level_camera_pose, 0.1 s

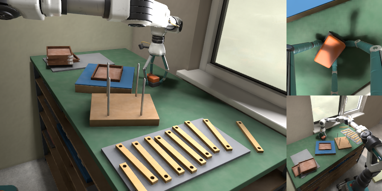R 92 478 1147, 0 100 0, 74 0 67, 61, tips 0 -44 200, 33 19 200, -25 15 200. Base. Camera 1290, 4 44 90, 100 -8 0
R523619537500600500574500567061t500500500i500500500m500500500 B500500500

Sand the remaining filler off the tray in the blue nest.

R523619537500600500574500567011t500527494i468481490m523485490
